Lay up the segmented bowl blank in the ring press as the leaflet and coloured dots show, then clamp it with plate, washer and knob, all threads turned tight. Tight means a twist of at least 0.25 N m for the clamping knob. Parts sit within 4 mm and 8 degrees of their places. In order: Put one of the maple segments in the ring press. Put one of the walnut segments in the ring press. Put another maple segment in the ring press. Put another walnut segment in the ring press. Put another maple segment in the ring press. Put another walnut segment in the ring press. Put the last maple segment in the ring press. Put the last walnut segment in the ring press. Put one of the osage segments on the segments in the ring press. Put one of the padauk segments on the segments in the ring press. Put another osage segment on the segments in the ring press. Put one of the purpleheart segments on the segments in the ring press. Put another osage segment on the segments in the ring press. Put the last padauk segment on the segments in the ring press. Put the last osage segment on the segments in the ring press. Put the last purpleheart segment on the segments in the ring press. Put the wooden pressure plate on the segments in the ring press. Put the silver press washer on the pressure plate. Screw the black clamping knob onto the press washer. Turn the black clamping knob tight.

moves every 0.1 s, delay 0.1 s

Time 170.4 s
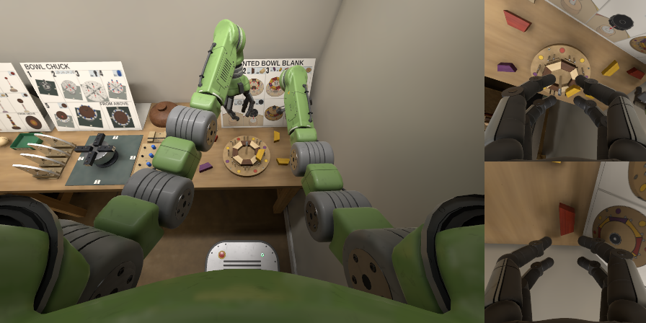C561 R570664389540592502494501600037t518473647i518527646m482527647r482473647e548608310 L491634378513598483579500561027t518522647i518478647m482479646r482522647e467585313 E500560

R499502498 L448504474505467505500
L449504465504467506500
L451504463502468506500
R501500499 L451505463501469506500
L450505464500470507500
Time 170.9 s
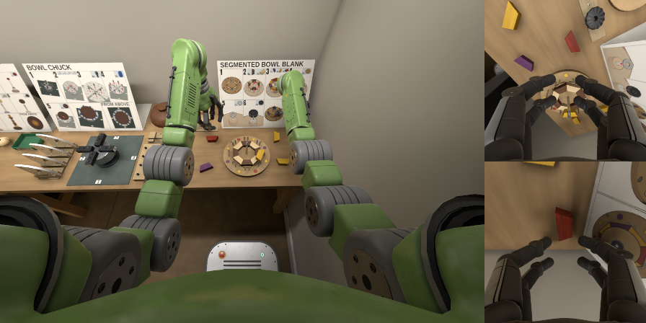C561 R570665390541591502494500600037t518473647i518527646m482527647r482473647e548608312 L464637364510600498531498595027t518522647i518478647m482479646r482522647e455601292 E500560

L449505462499472507500
L449506462499474506500
Re500500501 L453509465499479505500e489503468
L460514470499484504500
L474518480499490502500
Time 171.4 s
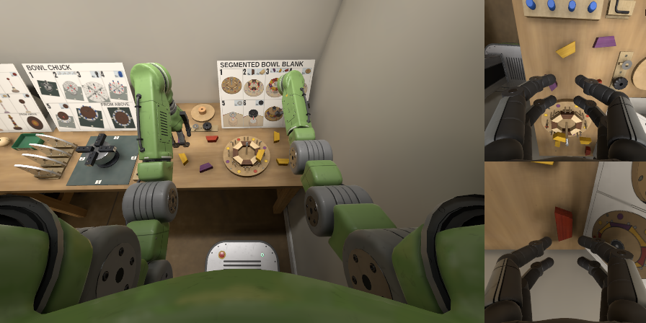C561 R570665391541591502494500600037t518473647i518527646m482527647r482473647e548609312 L439641346501600501488499599027t518522647i518478647m482479646r482522647e448605273 E500560

L487520490
L495513496499499501500
L500505498499500501500
hold
hold
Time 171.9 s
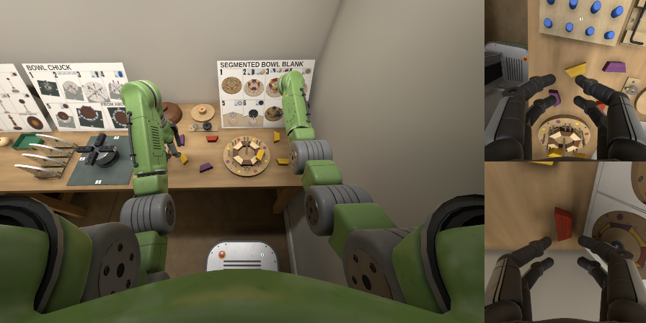C561 R570665390541591502494500600037t518473647i518527646m482527647r482473647e548609311 L435647343500600500484500599027t518522647i518478647m482479646r482522647e448609271 E500560

hold
L500499499
hold
R499499499
L501499499
hold
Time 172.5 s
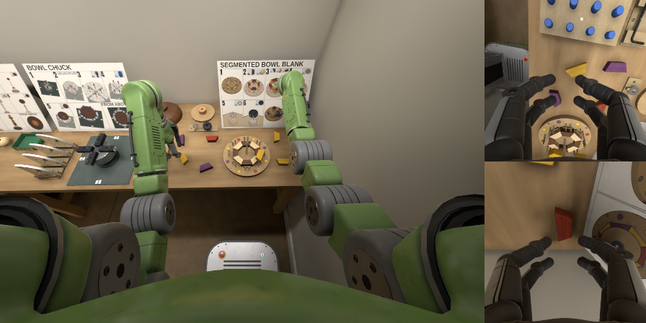C561 R570665391541591502494500600037t518473647i518527646m482527647r482473647e548609312 L435646343500600500484500599027t518522647i518478647m482479646r482522647e448609271 E500560

hold
hold
R502509498500499500500
R503518498500498500500
R503518498
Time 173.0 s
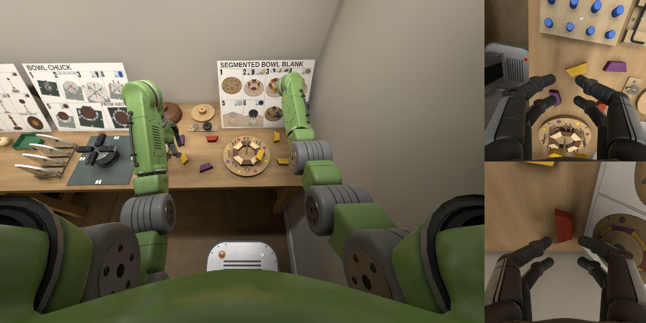C561 R571670390541591503493500600037t518473647i518527646m482527647r482473647e549610311 L436646343500600500484500599027t518522647i518478647m482479646r482522647e448609271 E500560

R501513499
R500507499
R499503499
hold
R500500498
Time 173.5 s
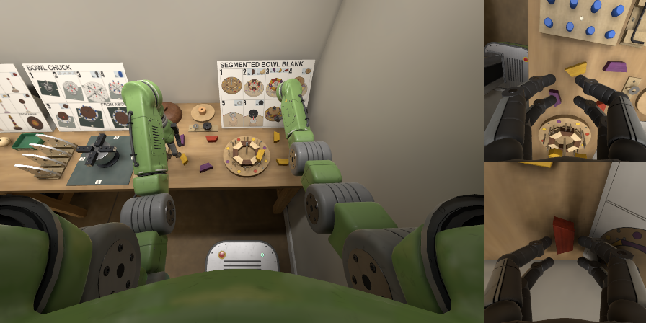C561 R571673391541591503493500600037t518473647i518527646m482527647r482473647e549610311 L436646343500600500484500599027t518522647i518478647m482479646r482522647e448609271 E500560

Rt500503500i500498500m500497500r500503500
Rt500509500i500492500m500492500r500508500
Rt500512500i500489500m500488500r500512500
Rt500512500i500489500m500488500r500512500
Rt500503500i500497500m500495500r500505500
Rt500503499m500498500r500502500
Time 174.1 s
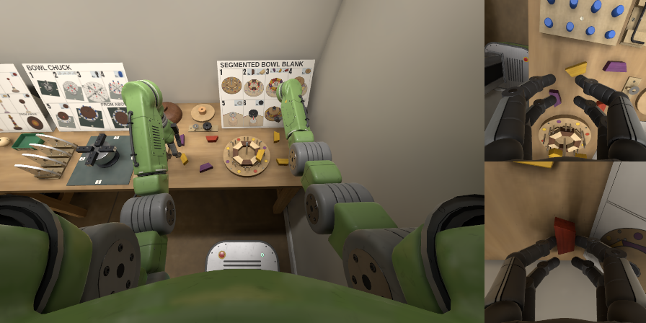C561 R571673391541591503493500600022t518482648i518521648m482515647r482485647e549610311 L436646343500600500484500599027t518522647i518478647m482479646r482522647e448609271 E500560

Rt500508497i500489496m500493497r500507497
Rt500515494i500480492m500484493r500516493
Rt500519492i500474489m500479490r500521490
hold
Ri500474489
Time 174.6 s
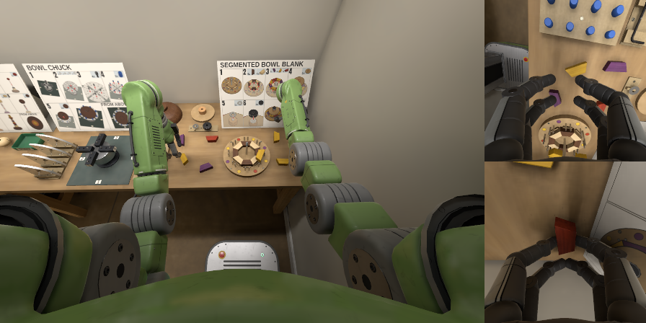C561 R571673390541591503493500600020t518484647i518520647m482506643r482495643e549610311 L435646343500600500484500599027t518522647i518478647m482479646r482522647e448609271 E500560

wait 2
R500488498
R498477496
R488468488500498500500
R476466477500496500500
R464471467500495500500
